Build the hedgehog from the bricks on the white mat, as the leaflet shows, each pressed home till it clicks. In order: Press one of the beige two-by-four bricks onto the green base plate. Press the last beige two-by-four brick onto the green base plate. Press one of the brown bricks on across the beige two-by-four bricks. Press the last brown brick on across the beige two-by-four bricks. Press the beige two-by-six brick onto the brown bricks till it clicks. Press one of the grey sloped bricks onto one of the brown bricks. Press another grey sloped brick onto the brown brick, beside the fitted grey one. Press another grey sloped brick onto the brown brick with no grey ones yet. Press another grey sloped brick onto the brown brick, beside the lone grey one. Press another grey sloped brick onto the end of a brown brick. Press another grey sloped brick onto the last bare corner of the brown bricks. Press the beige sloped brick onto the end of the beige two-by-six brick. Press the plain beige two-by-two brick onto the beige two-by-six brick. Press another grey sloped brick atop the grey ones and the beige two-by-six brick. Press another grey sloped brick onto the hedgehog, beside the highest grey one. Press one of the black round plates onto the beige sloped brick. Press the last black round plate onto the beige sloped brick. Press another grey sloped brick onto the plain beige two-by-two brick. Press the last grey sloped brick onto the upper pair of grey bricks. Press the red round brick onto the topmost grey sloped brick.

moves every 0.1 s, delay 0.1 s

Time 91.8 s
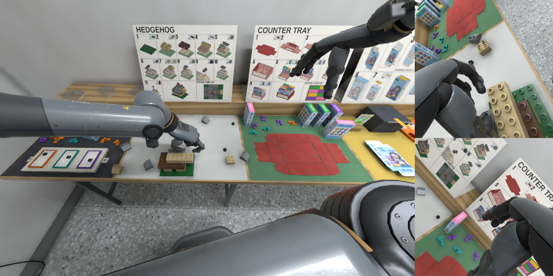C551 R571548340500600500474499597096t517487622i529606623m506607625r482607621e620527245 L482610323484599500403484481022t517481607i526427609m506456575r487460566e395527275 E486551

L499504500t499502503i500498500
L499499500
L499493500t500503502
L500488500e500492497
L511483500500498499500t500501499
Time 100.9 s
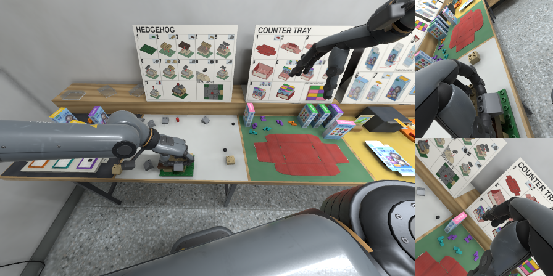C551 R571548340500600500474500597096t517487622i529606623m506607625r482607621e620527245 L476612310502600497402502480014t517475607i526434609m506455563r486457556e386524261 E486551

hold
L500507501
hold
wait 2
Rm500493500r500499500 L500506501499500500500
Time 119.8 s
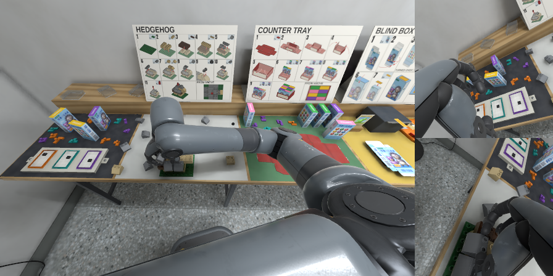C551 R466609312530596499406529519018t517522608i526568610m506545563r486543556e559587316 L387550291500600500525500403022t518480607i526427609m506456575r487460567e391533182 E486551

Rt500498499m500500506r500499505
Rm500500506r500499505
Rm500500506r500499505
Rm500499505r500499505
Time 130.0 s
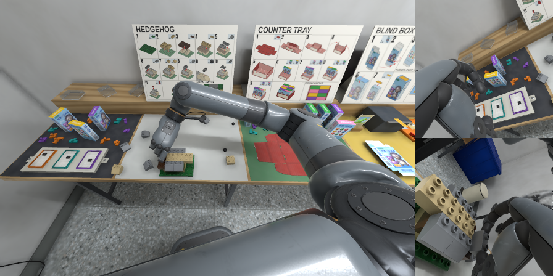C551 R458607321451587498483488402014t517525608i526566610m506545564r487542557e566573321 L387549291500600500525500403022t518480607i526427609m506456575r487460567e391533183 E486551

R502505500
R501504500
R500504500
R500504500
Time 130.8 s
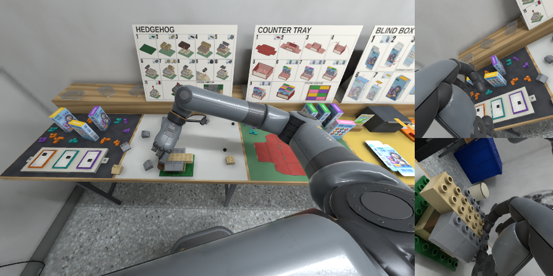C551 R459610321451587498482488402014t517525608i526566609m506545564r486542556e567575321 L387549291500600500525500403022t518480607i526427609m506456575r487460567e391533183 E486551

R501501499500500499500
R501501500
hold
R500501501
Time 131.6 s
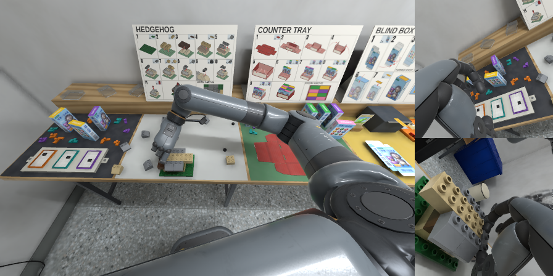C551 R459610321452588498483488402014t517525608i526566609m506545564r486543557e566575321 L387549291500600500525500403022t518480607i526427609m506456575r487460567e390533183 E486551

R500502499
R500503500
R500505500
R500508500
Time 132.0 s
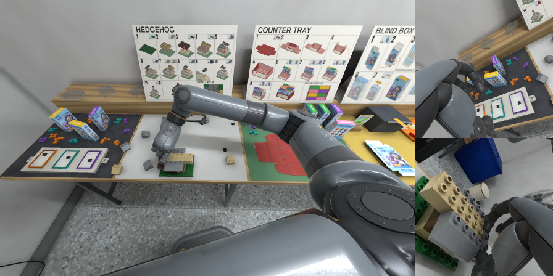C551 R459610321452588498482489402014t517525607i526567609m506545564r486543557e566574321 L387549291500600500525500403022t518480607i526427609m506456575r487460567e391534183 E486551

R500511500
R500512500
R500511500
Rt503516495i499483492
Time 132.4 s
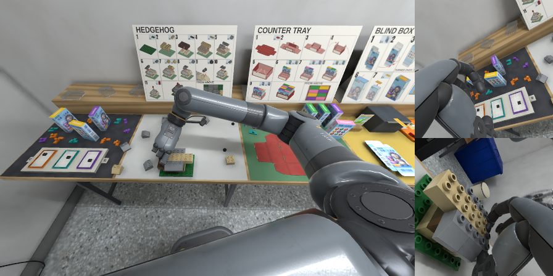C551 R459611322452588499482489402014t516525607i526567609m506545564r486543557e566575321 L387549291500600500525500403022t518480607i526427609m506456575r487460567e390534183 E486551

hold
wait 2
R500505500t503512496i499487494
R500501500t501504499i500495498
Rt500499500i500501500
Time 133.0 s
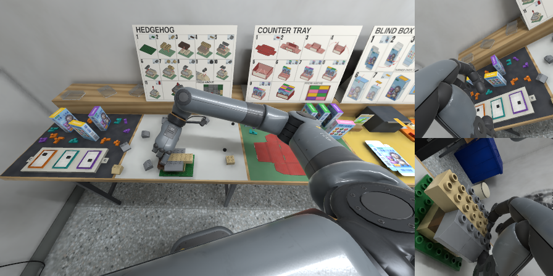C551 R459612321452588498482489402014t516525607i526567609m506545564r486543557e566575321 L387549291500600500525500403022t518480607i526427609m506456575r487460567e390534183 E486551

Rt500498500i500501500
R500501499t500497500i500502500
R500500499t500497500i500502500
R500499500t500496500i500504500
R500497500i500504500
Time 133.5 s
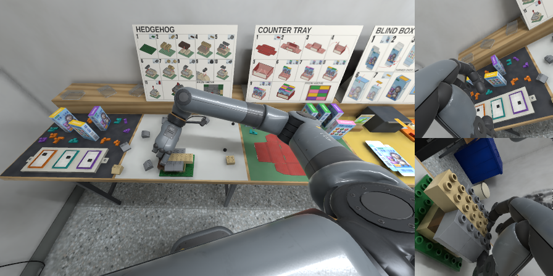C551 R459612321452588498482488402019t515522607i526570609m506545564r486543557e567575321 L387549291500600500525500403022t518480607i526427609m506456575r487460567e391533183 E486551

R500489500t500499500
R499481500500499499500m500499502r500499502
R495478498500497497500t501500500m500500506r500498506
R489479496501493494500t501500501m500500506r500497507
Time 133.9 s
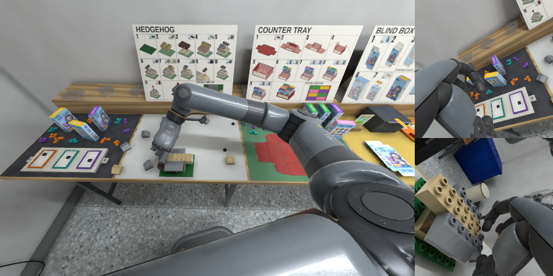C551 R458606321453588498483488402022t515520607i526573609m506544565r487542558e564572322 L387549291500600500525500403022t518480607i526427609m506456575r487460567e390533183 E486551

R483486495502487489500t502500501m500500506r500498506
R477493493503482483500t501500501m500500505r500499504
R474500491505478480500m500499505r500500503e428472502
R473506490507476479500e423472492
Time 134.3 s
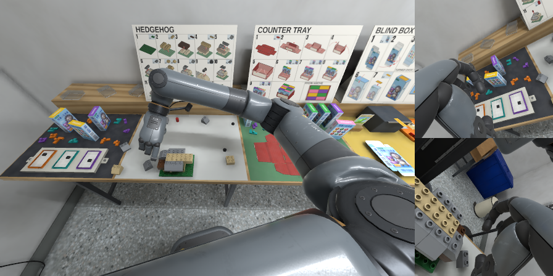C551 R452601319469595493499492400022t517520608i526573609m506544572r487540564e548565325 L387549291500600500525500403022t518480607i526427609m506456575r487460567e390533182 E486551

R477514490508478481500e430477484
R482520491508482485500e444481480
R489520495505489492500e465485485
R496518498503496497500e484492493
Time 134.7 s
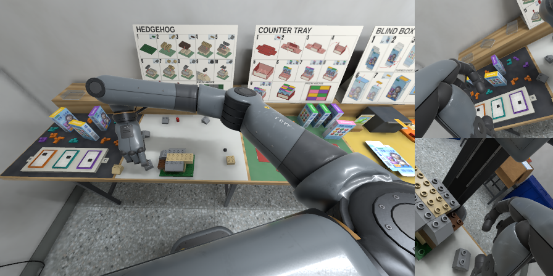C551 R444607315498600498530498405022t517520608i526573609m506543575r487540566e519555319 L387550291500600500525500403022t518480607i526427609m506456575r487460567e391533183 E486551

R500511500e497496499
hold
hold
hold
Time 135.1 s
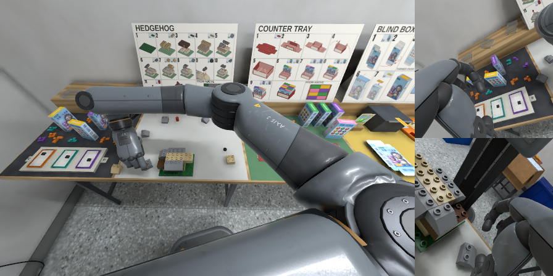C551 R443610314501600500533500406022t517520608i526573609m506543575r487540566e515551317 L387548291500600500525500403022t518480607i526427609m506456575r487460567e390533183 E486551

R499510503500500501500
R499519507
R500519505
R500515501
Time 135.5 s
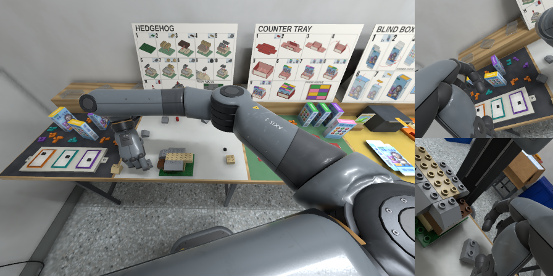C551 R442614316500600500533500406022t517520608i526573609m506543575r487540566e514554317 L387548291500600500525500403022t518480607i526427609m506456575r487460567e390533183 E486551

R500511500
R501508500
hold
R500501500
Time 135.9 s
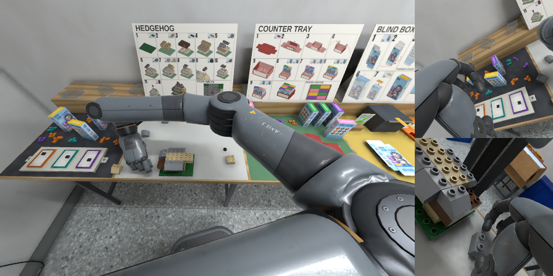C551 R442620316500600500533500406022t517520608i526573609m506543575r487540566e513557316 L387548291500600500525500403022t518480607i526427609m506456575r487460567e390533183 E486551

hold
hold
Rt500503500i500498500
Rt500505500i499495500
hold
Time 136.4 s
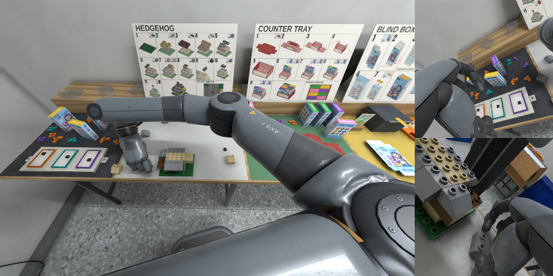C551 R442620316500600500533500406020t517521608i526572609m506543575r487540566e513557316 L387548291500600500525500403022t518480607i526427609m506456575r487460567e390533183 E486551

Ri499495500
Ri499495500
Rt500497500i500499500
Rt501501499i500497499m500500499r500500499
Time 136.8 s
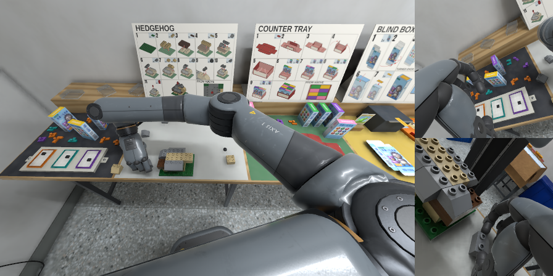C551 R442620316500600500533500406015t517523608i526567609m506543575r487540566e513557316 L387548291500600500525500403022t518480607i526427609m506456575r487460567e390533183 E486551

Rm500500497r500500498
R500499500t501504499i500496499r500500497
R500490500i500496499m500500497
R501479500t500503499i500495499r500501498
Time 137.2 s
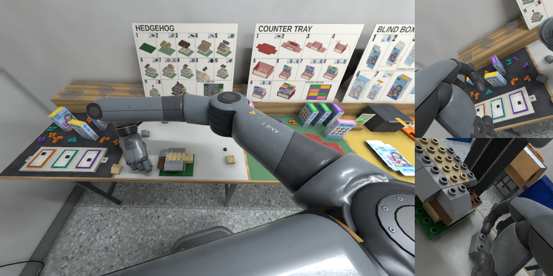C551 R442618316500600500533500406014t518524608i526566609m506544572r487540564e513556316 L387548291500600500525500403022t518480607i526427609m506456575r487460567e390533183 E486551

R505466499501502501500t500504499i500495498m500500498e511481509
R510458497502506502500t500505499i500494498m500500498r500501498e524474515
R519463494507516503500t500506498i499493497m500500498e543470520 Le500501500
R526475490512525504500e558470520
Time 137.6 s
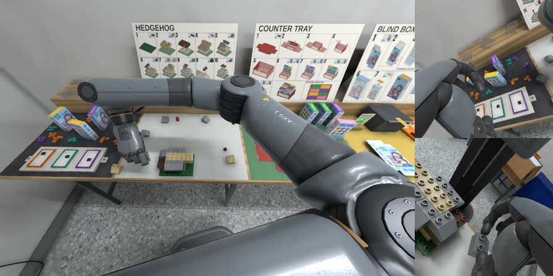C551 R447602315497600506522507403014t517524608i526566609m506544569r487541562e525545322 L387548291501600500525500403022t518480607i526427609m506456575r487460567e391533183 E486551

R528486489513527504500t501508497i500492497m500501498r500500498
R525497490512525503500
R518502492509520501500t501509497i499491496m500500498r500501498
R512504494505513500500
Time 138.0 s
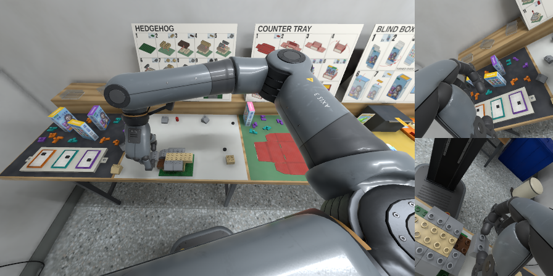C551 R457600312498597526485525404014t517525608i526566609m506544567r487541560e544537327 L387548291500600500525500403022t518480607i526427609m506456575r487460567e390533183 E486551

R506503497502506500500t501510496i499489495m500500498r500501498
hold
R500500500500500500500t501512495i499488494m500501498
R500500500
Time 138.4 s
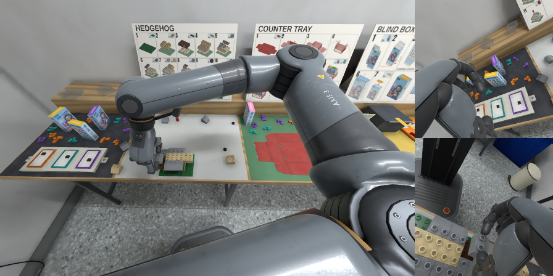C551 R458600311500596528480527406014t517525608i526566609m506545565r487542558e547536327 L387548291500600500525500403022t518480607i526427609m506456575r487460567e390533183 E486551

hold
R500502500501500499500
R500505500502500497500
R500508500501500497500m500500499r500500499
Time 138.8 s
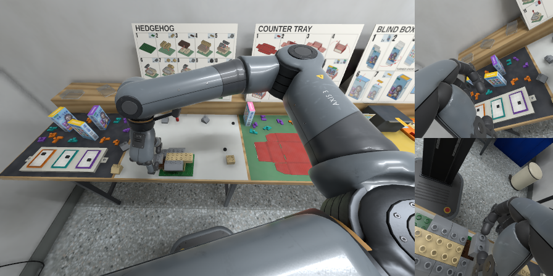C551 R458601311501596529480528406014t516525608i526566609m506545565r487542558e546536327 L387548291500600500525500403022t518480607i526427609m506456575r487460567e390533183 E486551

R500510500
R502510501
R503509501
R502506501
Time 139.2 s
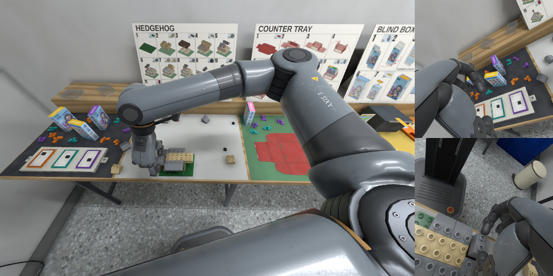C551 R459606312503596529481529406014t516525608i526566609m506545564r486542557e545538327 L387548291500600500525500403022t518480607i526427609m506456575r487460567e390533183 E486551

R501504500
R500503500
R500503500e499499500
R500502501e499498500
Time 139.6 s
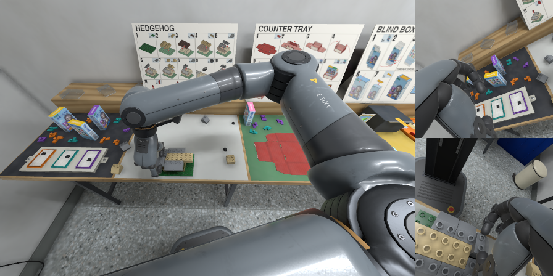C551 R459607312503596529481529406014t516525608i526566609m506545564r486542557e545539327 L387548291500600500525500403022t518480607i526427609m506456575r487460567e390533183 E486551

Re499500500
hold
hold
R500501501
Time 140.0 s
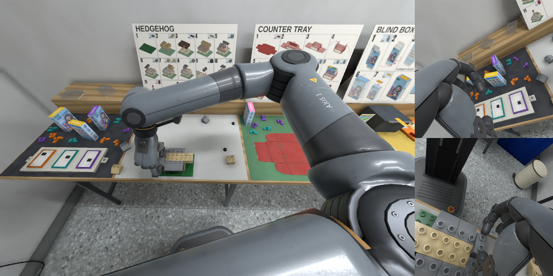C551 R459608312503596529481529406014t516525608i526566609m506545564r486542557e545539327 L387549291500600500525500403022t518480607i526427609m506456575r487460567e390533183 E486551

hold
Rt502510497i499490496
Rt501504499i500496499
R500500501t500499500i500501500
hold
R500499500t500497500i500503500
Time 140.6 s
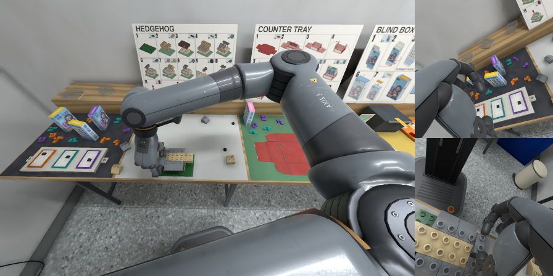C551 R459607312503596529481529406015t517524608i526566609m506545564r486542557e545539327 L387549291500600500525500403022t518480607i526427609m506456575r487460567e391533183 E486551

R500494499t500497500i500503500
R500489498499500500500t500495500i501506500m500499503r500499502
R500490494494501501500m500499507r500499505
R500495490489501503500t500498500m500498507r500498506
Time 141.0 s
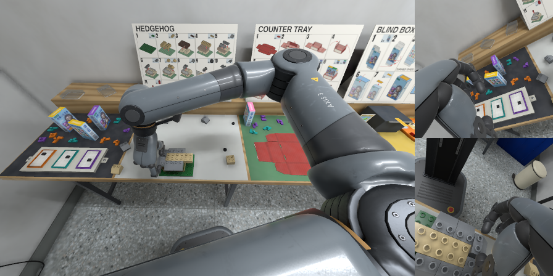C551 R459605311503596528481528406021t517520608i526571609m506544565r487542558e546538327 L387549291500600500525500403022t518480607i526427609m506456575r487460567e391533183 E486551

R501503492490500502500m500500506r500499506
R501508495493500501500t501501499m500500505r500499505
R500510497
R500509498r500500502e500503500
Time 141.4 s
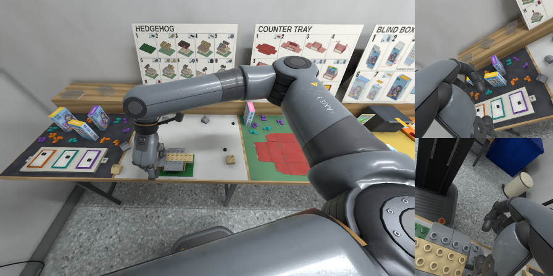C551 R459606308500599516480515403022t517519608i526573609m506543573r487540564e547542327 L387549291500600500525500403022t518480607i526427609m506456575r487460567e390533183 E486551

R500509499e498501500
R500509499e499502500
R501512499
R501514499t500499502
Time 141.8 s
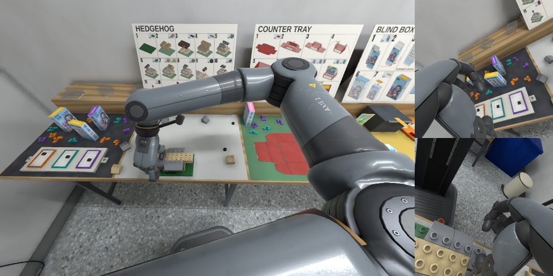C551 R459608308500599516479516403022t517520606i526573609m506543574r487540566e547543327 L387549291500600500525500403022t518480607i526427609m506456575r487460567e390533183 E486551

R501513499
hold
hold
R501513499497500500500t500499503
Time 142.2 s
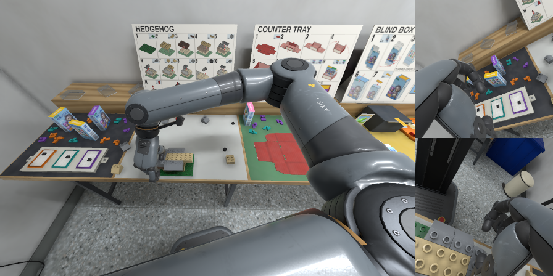C551 R459609308500598518479517404022t517520606i526573609m506543574r487540566e546543328 L387549291500600500525500403022t518480607i526427609m506456575r487460567e390533183 E486551

hold
hold
R501506500t500497504i500502500
R501499500
R501493500t500497504
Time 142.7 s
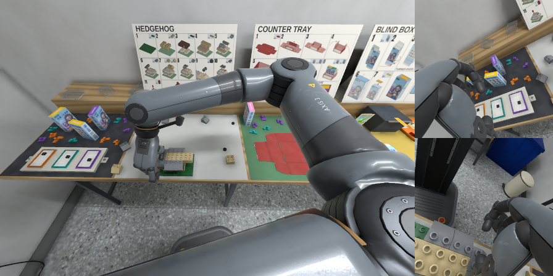C551 R459608307500599516479516403023t517519608i526574609m506543574r487540566e547542327 L387549291500600500525500403022t518480607i526427609m506456575r487460567e391533183 E486551

R500488501
R493484501498504501500t500499500
R484482502498510500500t500501498e491491499
R475486502498519500500e491488498
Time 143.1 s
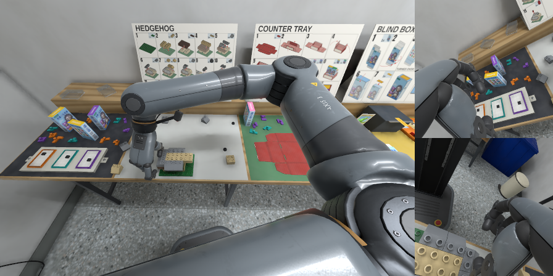C551 R457603308500599514475514404026t517516610i527575609m506543574r487540566e547542327 L387548291500600500525500403022t518480607i526427609m506456575r487460567e390533183 E486551

R471493502498528500500t500501498
R470498503497534501500
R469499504497536502500
R469500504498537502500e493486497
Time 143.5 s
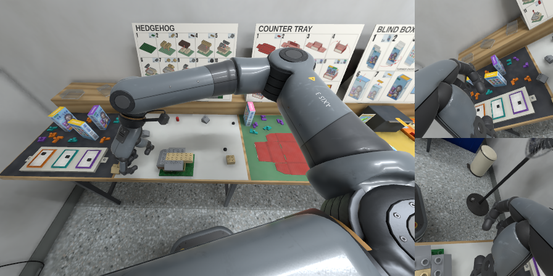C551 R443599309506599508432510428025t517518608i527575609m506543574r487540566e542537326 L387548291500600500525500403022t518480607i526427609m506456575r487460567e390533183 E486551

R469502503498538503500e490479495
R469503503498538504500
R471504503498537504500
R473507502499536503500e481484492
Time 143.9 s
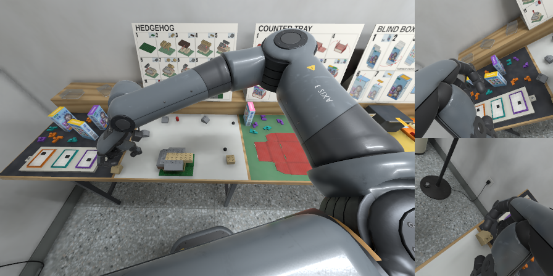C551 R429600310505600502403505476025t517518608i527575609m506543574r487540566e536527323 L387548291500600500525500403022t518480607i526427609m506456575r487460567e390533183 E486551

R473509502500535503500e481502496
R474513501500533504500e482515499
R478518502500529504500e481520499
R485521501501518503500e485519499
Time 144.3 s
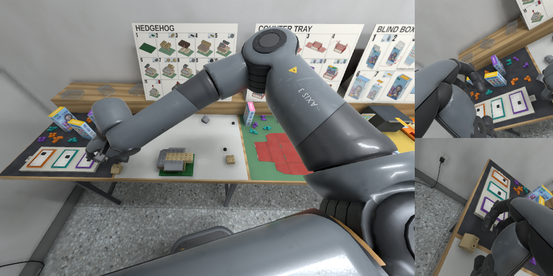C551 R418606311501600500403501524025t517518608i527575609m506543574r487540566e527531322 L387548291500600500525500403022t518480607i526427609m506456575r487460567e390533183 E486551

R492520500501508502500
R497513500
hold
R501501500500500500500
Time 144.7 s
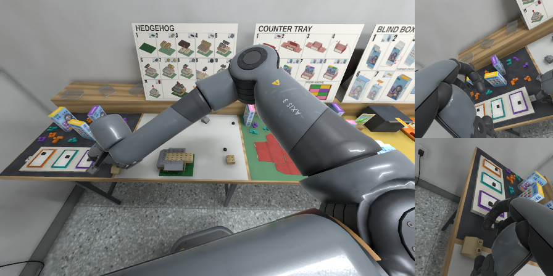C551 R416611311500600500405500531025t517518608i527575609m506543574r487540566e525536321 L387548291500600500525500403022t518480607i526427609m506456575r487460567e390533183 E486551

hold
R500500500
R497504504
R494509508
R495513506
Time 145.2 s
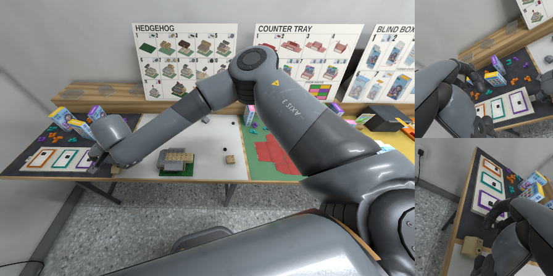C551 R415613313500600500405500531025t517518608i527575609m506543574r487540566e523537321 L387548291500600500525500403022t518480607i526427609m506456575r487460567e390533183 E486551

R497514503
R499513501
R500512500
R501510500
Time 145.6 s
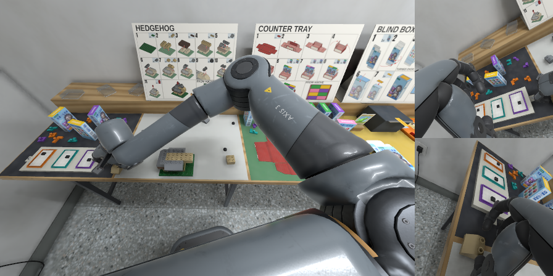C551 R414618314500600500405500531025t517518608i527575609m506543574r487540566e522541321 L387548291500600500525500403022t518480607i526427609m506456575r487460567e391533183 E486551

R500507500
R500504500
hold
hold
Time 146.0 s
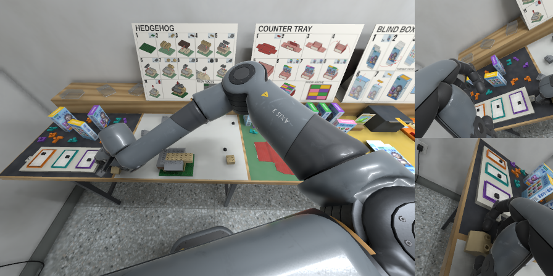C551 R414621314500600500405500531025t517518608i527575609m506543574r487540566e522543321 L387548291500600500525500403022t518480607i526427609m506456575r487460567e391533183 E486551

hold
Rt500505500i499495500
hold
Ri499495500
Rt500502500i499495500
